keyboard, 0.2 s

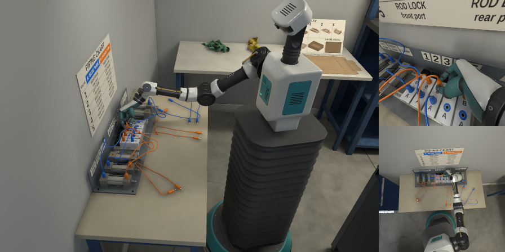R -309 929 1185, 4 78 -63, -100 1 -4, 2, tips 16 34 124, 16 58 125, 7 45 63, -11 43 56, -22 42 51. Base. Camera 1864, 1 61 79, 100 -2 0

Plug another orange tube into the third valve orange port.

> a1 r4 x2 thumb 0 3 -2 index 0 -2 -1
